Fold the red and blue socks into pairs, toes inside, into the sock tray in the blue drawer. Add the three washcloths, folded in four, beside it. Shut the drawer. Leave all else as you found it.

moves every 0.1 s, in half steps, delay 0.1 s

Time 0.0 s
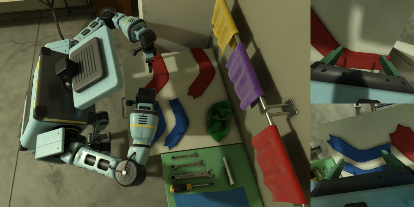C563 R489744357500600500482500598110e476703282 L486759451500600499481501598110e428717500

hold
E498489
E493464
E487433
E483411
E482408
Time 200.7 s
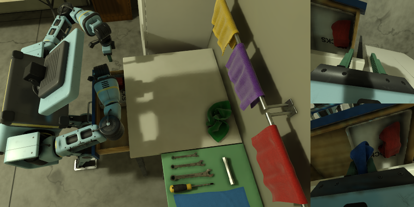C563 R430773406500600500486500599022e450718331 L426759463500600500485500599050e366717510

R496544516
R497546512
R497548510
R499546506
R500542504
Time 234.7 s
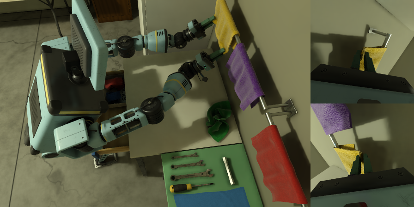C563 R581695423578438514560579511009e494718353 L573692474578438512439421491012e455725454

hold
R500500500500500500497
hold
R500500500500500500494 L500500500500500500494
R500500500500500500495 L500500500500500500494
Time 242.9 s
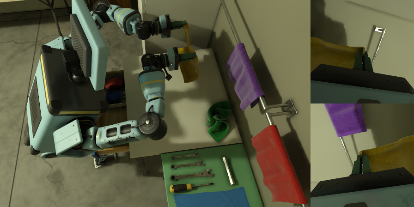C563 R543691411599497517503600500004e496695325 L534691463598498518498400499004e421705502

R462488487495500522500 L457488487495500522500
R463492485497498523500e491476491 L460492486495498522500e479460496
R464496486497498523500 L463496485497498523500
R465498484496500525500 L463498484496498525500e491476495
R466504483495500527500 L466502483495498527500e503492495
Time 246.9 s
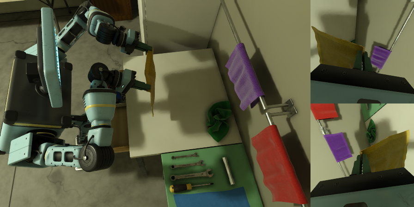C563 R492690366588547499453588500004e447687293 L492690419589547500547411500004e407693481

E496516
E489544
E482572
E478587
E480578
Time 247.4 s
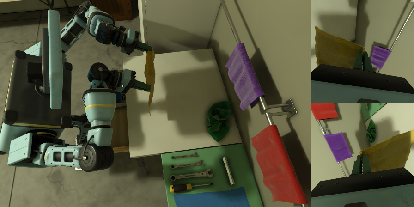C563 R492690366588547499453588500004e446687293 L492690419589546500546411500004e407693481

E487551
hold
hold
hold
hold
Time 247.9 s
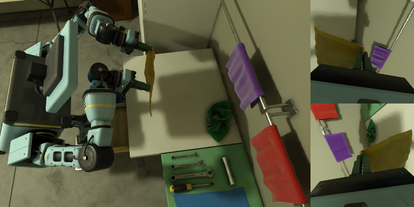C563 R492690366588547499453588500004e446687293 L492690419589546500546411500004e407693481

hold
hold
R498508498499498504500 L492508499499498504500
R495516495500494510500 L484516497498494510500
R493526493499490514500 L476526496499490514500
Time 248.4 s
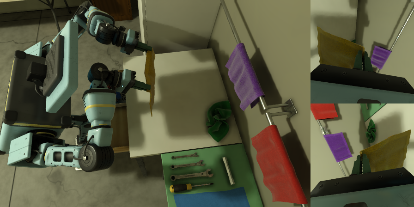C563 R491691366588547500453588499004e447687292 L491691419588547500547412500004e407693481

R491534492499488518500 L470534495499488518500
R492540490498488522500 L467538494498488520500
R492538490498488522500 L467536494498488520500
R490538490498488522500 L465536494498488522500
R490534490498488520500 L467534494498488520500
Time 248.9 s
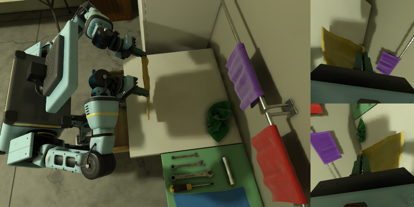C563 R489700364579561508439579493004e448692287 L484700418579561508560421507004e408691479

R491528492499490516500 L472528495499490516500
R495520495500494512500 L482520497500494512500
L492510499
R500502500500498502500 L498504502500498502500
hold
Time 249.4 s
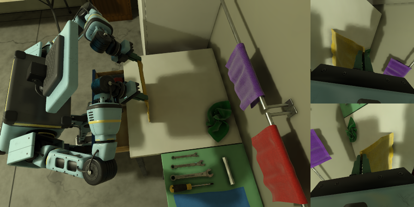C563 R487706362570570513431571488004e449696284 L478706416570570513569429512004e410691477

hold
hold
hold
hold
hold
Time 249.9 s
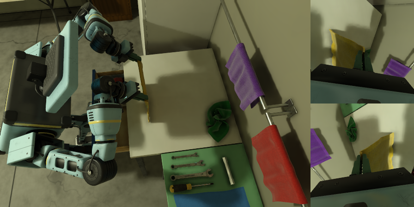C563 R487706362570570514431571487004e449696283 L478706416570571513569429513004e410691477

hold
hold
R506504501 L506502499
R514508503 L514506501
R524514504500502502500 L524512502e505502495
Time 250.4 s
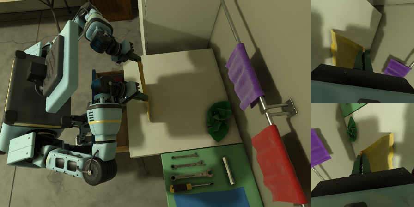C563 R488706362570570513431571487004e449696283 L478706416570571513569429513004e410691476

R530516505 L532516504
R531520506 L531516506
R530522505 L530520505
R528522505e503506505 L528520505
R526522505 L526524505
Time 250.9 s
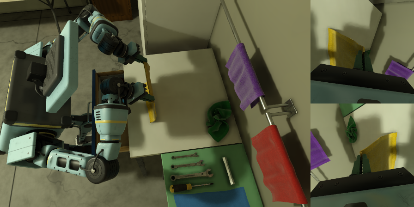C563 R495711364569571513430571488004e450699285 L485710417569571513570429513004e412693475

R526524505 L526526505
R526528505 L526526505
R526528505 L526528505
R524528504 L524528504
R524528504 L524528502
